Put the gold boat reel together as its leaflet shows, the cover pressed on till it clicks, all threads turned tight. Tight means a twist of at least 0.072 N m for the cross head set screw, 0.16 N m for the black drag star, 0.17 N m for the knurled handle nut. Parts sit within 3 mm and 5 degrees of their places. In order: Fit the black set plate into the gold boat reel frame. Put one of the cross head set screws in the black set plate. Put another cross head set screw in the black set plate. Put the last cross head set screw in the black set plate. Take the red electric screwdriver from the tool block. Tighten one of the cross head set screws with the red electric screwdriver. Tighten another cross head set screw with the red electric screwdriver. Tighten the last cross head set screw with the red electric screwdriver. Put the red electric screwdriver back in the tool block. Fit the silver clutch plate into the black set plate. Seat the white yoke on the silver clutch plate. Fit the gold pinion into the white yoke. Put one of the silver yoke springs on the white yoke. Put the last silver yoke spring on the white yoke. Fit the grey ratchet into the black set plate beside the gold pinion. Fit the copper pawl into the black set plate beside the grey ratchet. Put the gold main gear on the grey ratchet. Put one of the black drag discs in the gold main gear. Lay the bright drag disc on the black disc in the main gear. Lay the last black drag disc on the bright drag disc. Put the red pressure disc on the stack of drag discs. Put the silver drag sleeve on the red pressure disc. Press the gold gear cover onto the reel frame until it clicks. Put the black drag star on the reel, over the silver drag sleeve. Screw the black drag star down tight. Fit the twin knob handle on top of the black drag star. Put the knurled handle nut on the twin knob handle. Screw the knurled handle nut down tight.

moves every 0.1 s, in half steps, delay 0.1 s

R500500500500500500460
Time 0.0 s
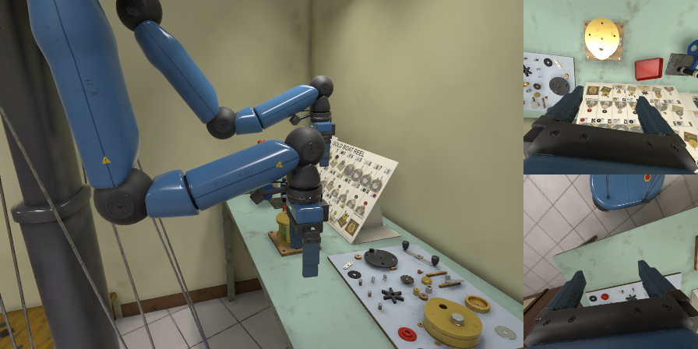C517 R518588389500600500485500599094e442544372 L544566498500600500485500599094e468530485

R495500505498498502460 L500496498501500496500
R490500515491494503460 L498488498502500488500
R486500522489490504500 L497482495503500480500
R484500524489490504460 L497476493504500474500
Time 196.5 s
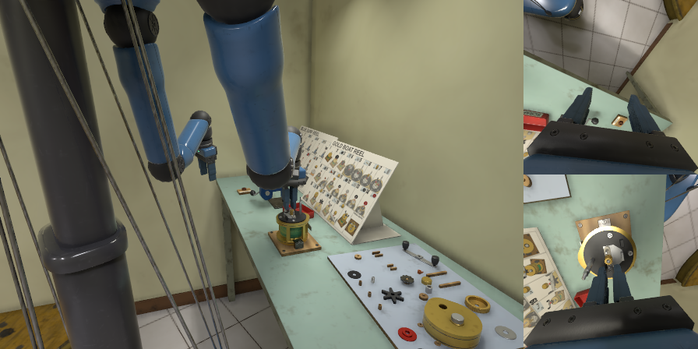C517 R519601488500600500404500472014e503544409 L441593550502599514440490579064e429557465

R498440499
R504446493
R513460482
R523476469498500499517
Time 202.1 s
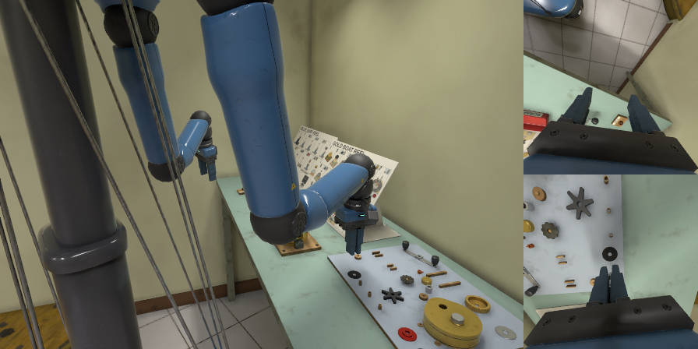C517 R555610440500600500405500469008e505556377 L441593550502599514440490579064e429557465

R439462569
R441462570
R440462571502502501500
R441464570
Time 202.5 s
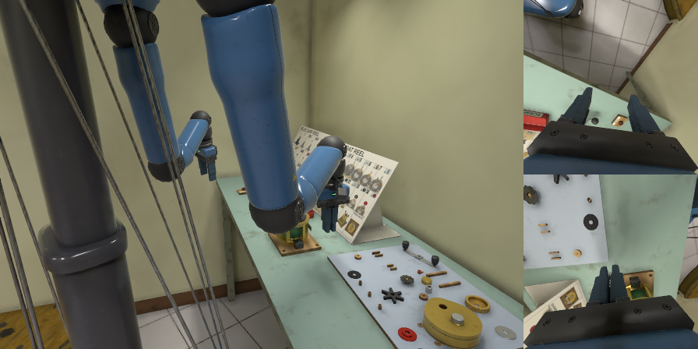C517 R543603453501600500405501470008e505555384 L441593550502599514440490579064e429557465

R442470568
R445478563
R451484555500502500500
R459490546
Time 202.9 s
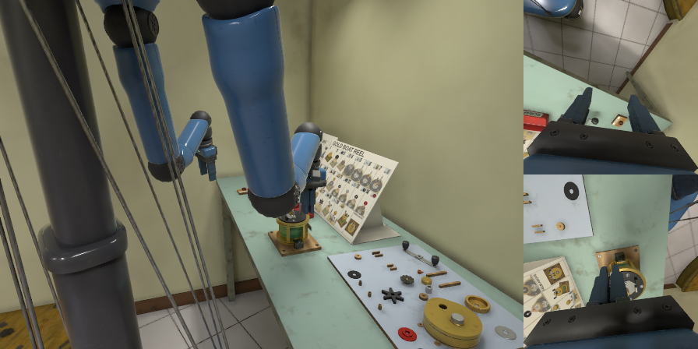C517 R530596468501600500404501471008e504552394 L441593550502599514440490579064e429557465

R467498536
R480508523
R491514511
R497508505
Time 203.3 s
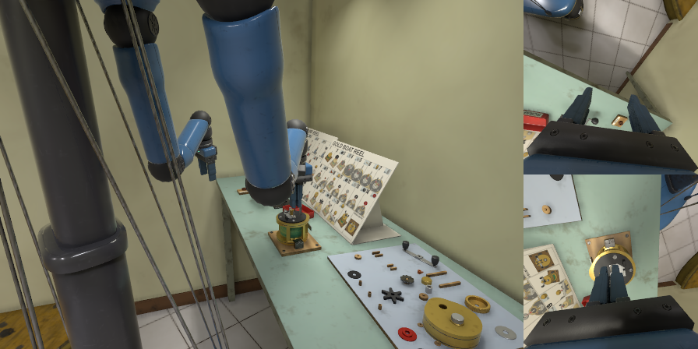C517 R522596477501600500404501472008e503549400 L441593550502599514440490579064e429557465

R499502502
hold
hold
hold
R500502500
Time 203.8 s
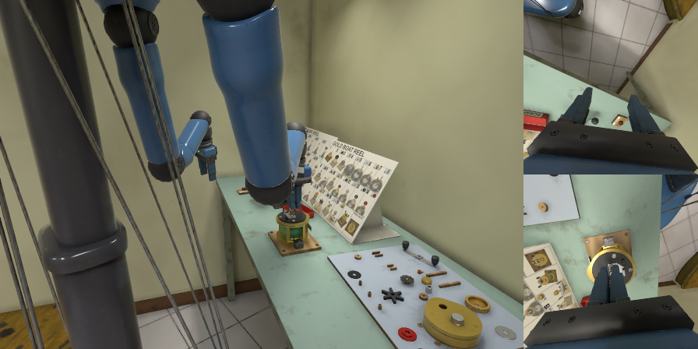C517 R522597477501600500404501472008e503549400 L441593550502599514440490579064e429557465

R500504500
R501504498
R501506498
R500510500
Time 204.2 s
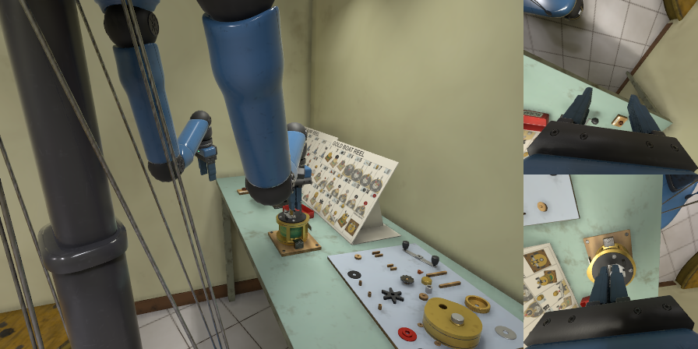C517 R522598477501600500404501472008e503549400 L441593550502599514440490579064e429557465

R498510499
R500500500
R500498500
hold
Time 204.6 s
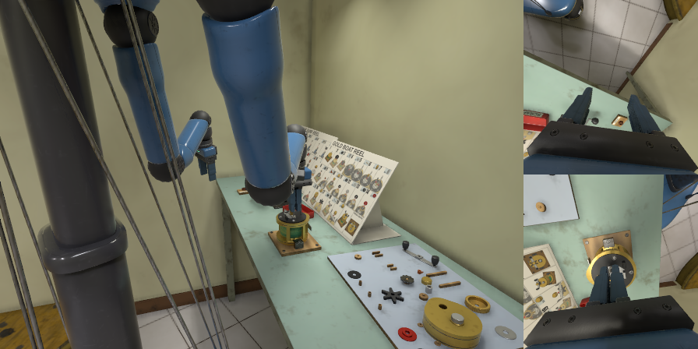C517 R522599477501600500404501472008e503549400 L441593550502599514440490579064e429557465

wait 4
R499500502
R501502503
R499502502
hold
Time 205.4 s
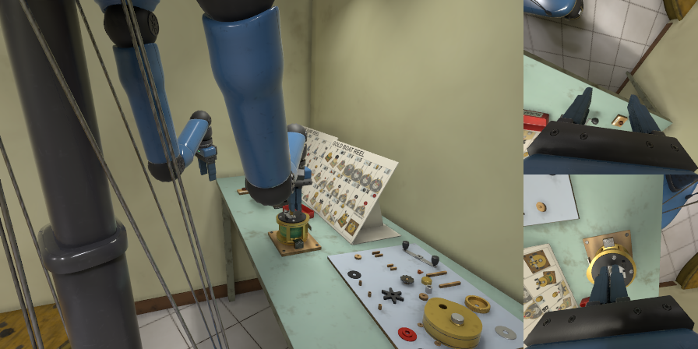C517 R522599477501600500404501472008e503549400 L441593550502599514440490579064e429557465

R497500501
hold
R498500499
hold
R501500498
hold
R502498501
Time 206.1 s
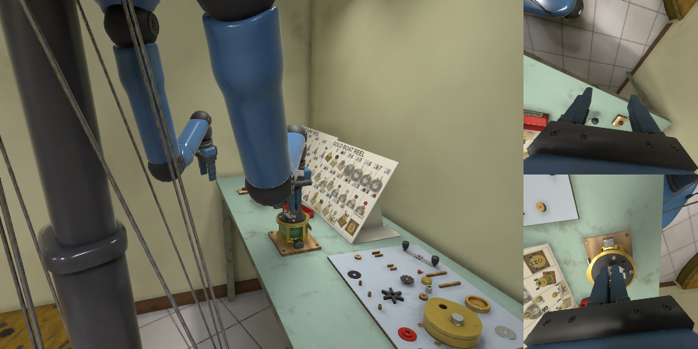C517 R522599477501600500404501472008e503549400 L441593550502599514440490579064e429557465

R501498503
hold
R498500503
hold
R497500501
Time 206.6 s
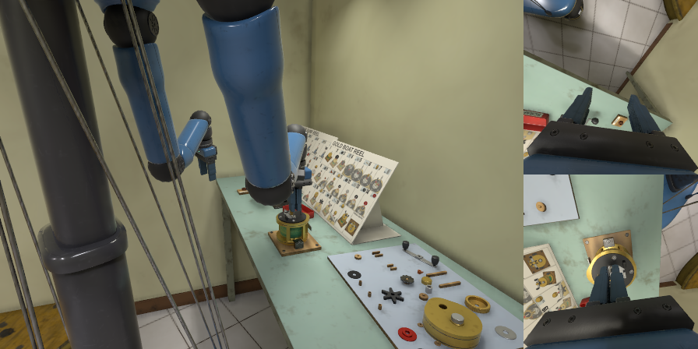C517 R522599477501600500404501472008e503549400 L441593550502599514440490579064e429557465

hold
R497500498
R499500497
hold
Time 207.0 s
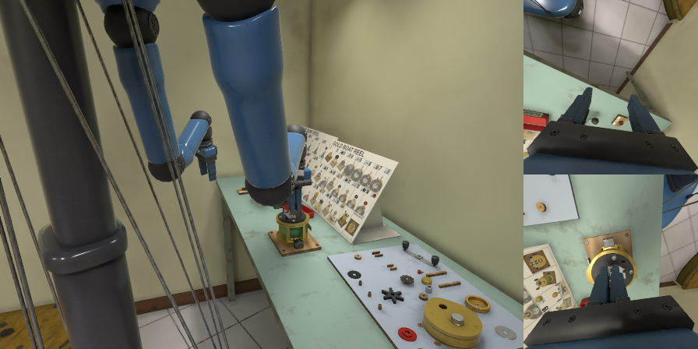C517 R522599477501600500404501472008e503549400 L442593550502599514440490579064e429557465

R500502500
R499506502499500502500
R499508502
R499508502
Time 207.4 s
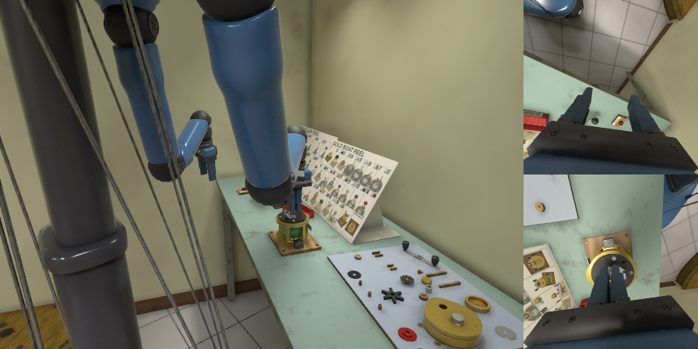C517 R522600477500600500404500472008e503549400 L441593550502599514440490579064e429557465

R500508500
R500510500
R500510500
R499508502
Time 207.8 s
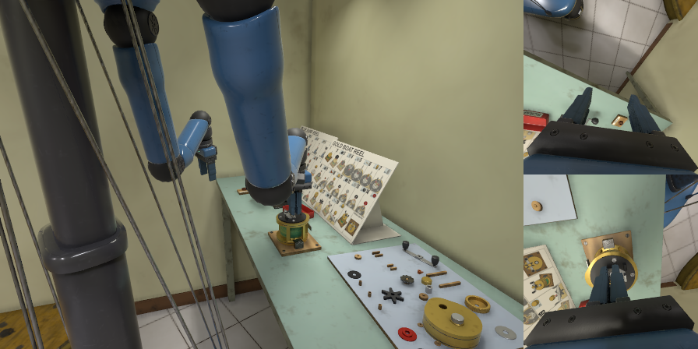C517 R522602477500600500404500472008e503549400 L441593550502599514440490579064e429557465

hold
hold
hold
R500500500500500500506
hold
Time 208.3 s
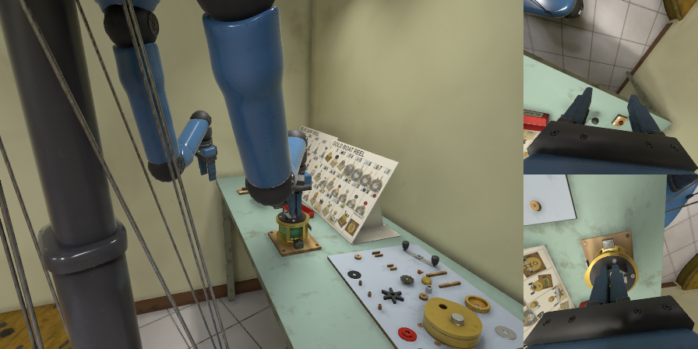C517 R522603477500600500404500472008e503549400 L441593550502599514440490579064e429557465

hold
hold
R500498500
R500482500
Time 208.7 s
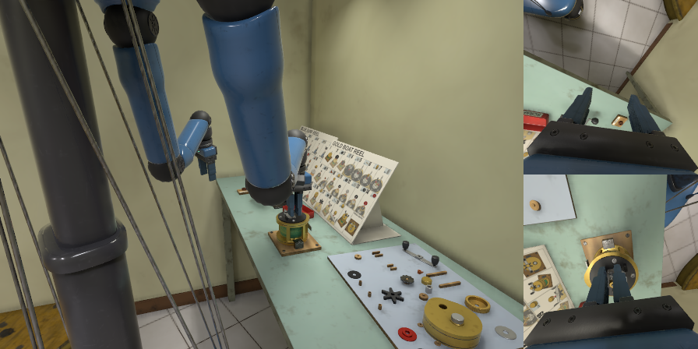C517 R522603477500600500404500472014e503549400 L441593550502599514440490579064e429557465

R500460500
R500448500
R500444500
R506452494500498500500
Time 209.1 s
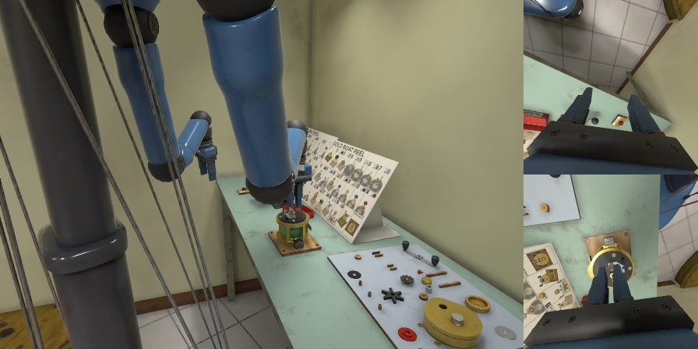C517 R522592477500600500404500472014e503549401 L441593550502599514440490579064e429557465

R515464486500496500538
R528486477500494500500
R540506468500492500500
R552518459500488500500
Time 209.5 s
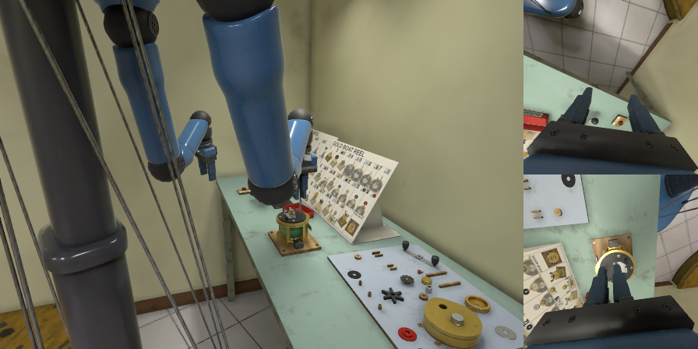C517 R527588474500600500405500468014e504549400 L441593550502599514440490579064e429557465

R562524450500486500500
R570528444500484500500
R574528441500482500500
R574530441498482499500
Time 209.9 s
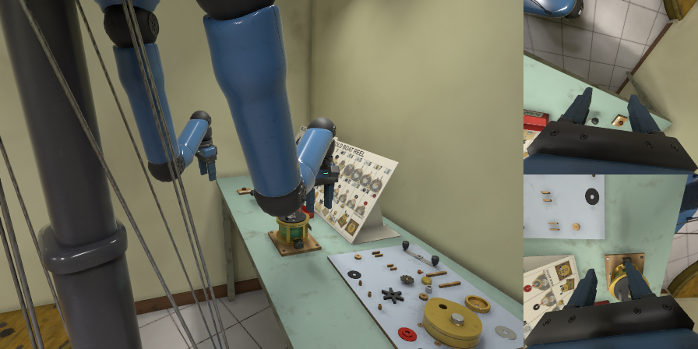C517 R541594462500600501410500457052e507552392 L441593550502599514440490579064e429557465

R575532440498482499500
R575530440501482498500
R575530440501482498500
R575530440498482499500
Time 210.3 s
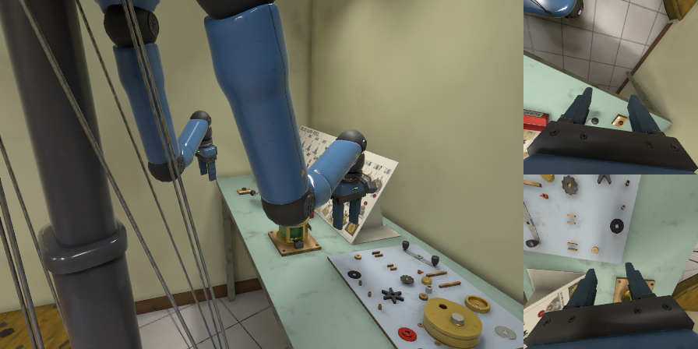C517 R558601449500600501417500445052e511554386 L441593550502599514440490579064e429557465

R577530441498482499500
R577530441501482498500
R574530441501484498500
R569528445498484499500
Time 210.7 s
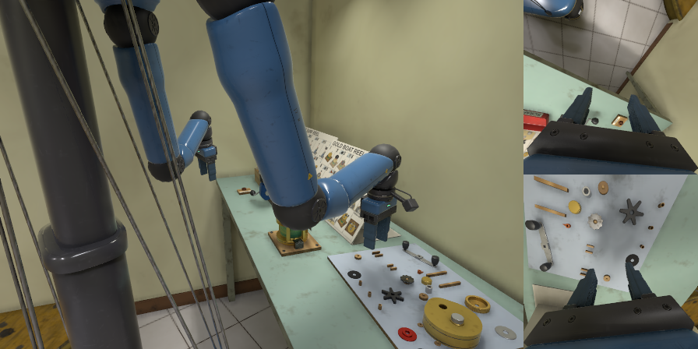C517 R575608435500600501425500434052e515554382 L441593550502599514440490579064e429557465

R563524451498486499500
R555522458499488497500
R542520464501490498500
R527522478500494500500
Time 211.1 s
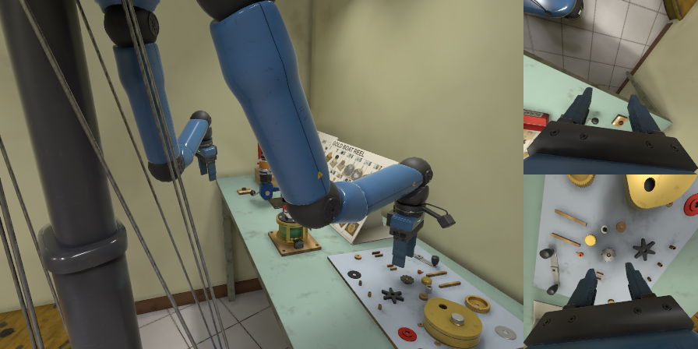C517 R589614424500600500433500426052e523552380 L441593550502599514440490579064e429557465

R513522489498496499500
R505514496
hold
hold
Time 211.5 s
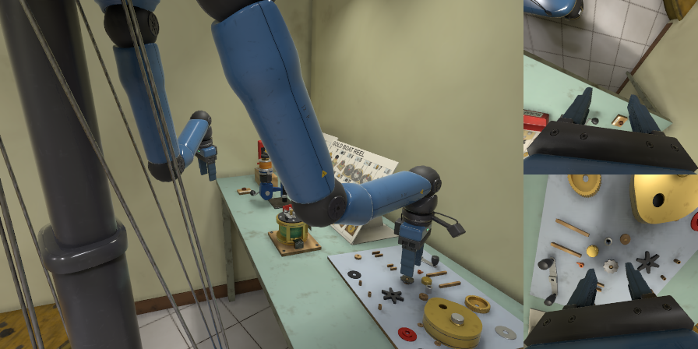C517 R591617423500600500434500424052e524551380 L441593550502599514440490579064e429557465

hold
hold
R500510500500500500486
R500522500
R500528500
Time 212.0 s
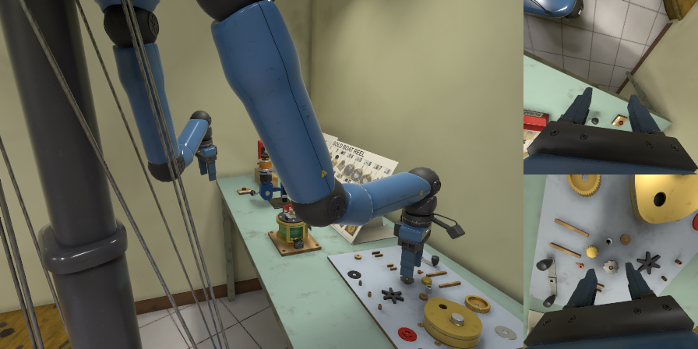C517 R591620423500600500434500424052e524551380 L441593550502599514440490579064e429557465

R500528500
R500524500
R500520500
R500512500
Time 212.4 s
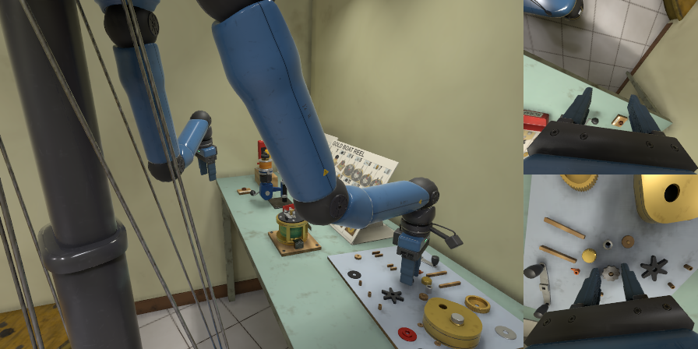C517 R591625423500600499434500425038e525551381 L441593550502599514440490579064e429557465

hold
hold
R500498500500500500486
hold
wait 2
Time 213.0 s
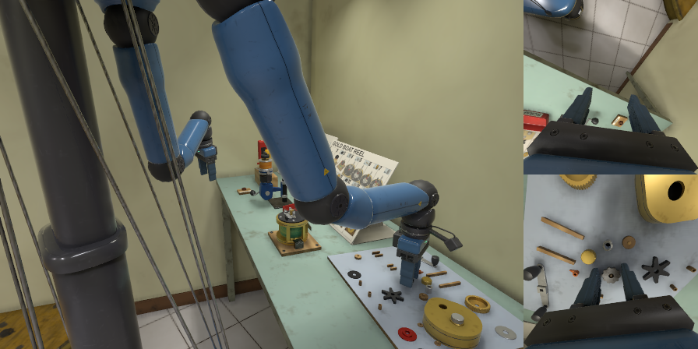C517 R591626423500600500434500425038e525551381 L441593550502599514440490579064e429557465

hold
hold
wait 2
R499478502500498500500
R494458506
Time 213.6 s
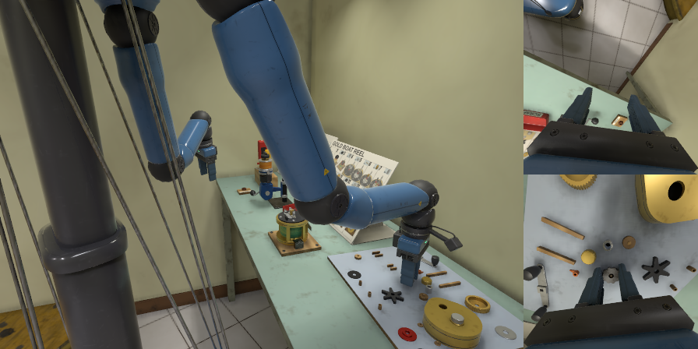C517 R591626423500600499435500424029e525551381 L441593550502599514440490579064e429557465

R479458520500494500500
R461464535500488500500
R447464550500484500500
R439464561502480501500
